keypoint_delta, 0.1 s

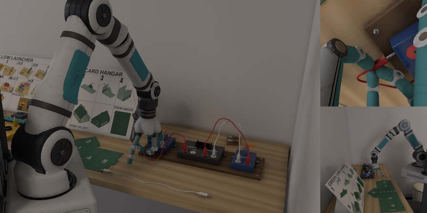R -34 588 1154, 0 100 0, 93 0 -37, 7, tips 0 -13 131, 95 -31 143, 6 10 132, -7 7 133, -90 -29 145. Base. Camera 617, 1 33 94, 100 -3 0

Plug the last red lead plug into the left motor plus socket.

R502492503506500499494500505t500505496i505498496m497495496r505495496l500500500 B500500500
